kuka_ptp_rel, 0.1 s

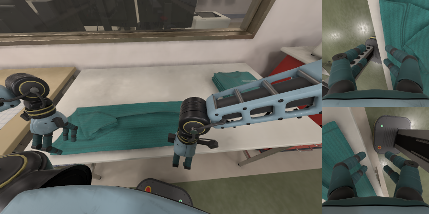R joints 131 13 -118 128 -57 55 87, 261 -18 88, -10 -1 -100, -99 -9 10, 40, tips 19 -28 131, 19 28 131, -19 28 131, -19 -28 131. L joints 67 124 -69 138 -72 101 21, 175 414 116, -35 -5 -93, 93 7 -35, 40, tips 19 28 131, 19 -28 131, -19 -28 131, -19 28 131. Torso joints 564. Base. Head 15 50. Camera 126 22 510, 62 17 -77, 26 -97 0

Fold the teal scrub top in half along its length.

R: PTP_REL {A1 0.03, A2 0.09, A3 -0.67, A4 -0.83, A5 0.20, A6 0.03, A7 0.97}
L: PTP_REL {A1 -0.62, A2 -3.86, A3 1.39, A4 -2.04, A5 -0.57, A6 0.77, A7 -0.29}
L: GRIP(39.9)
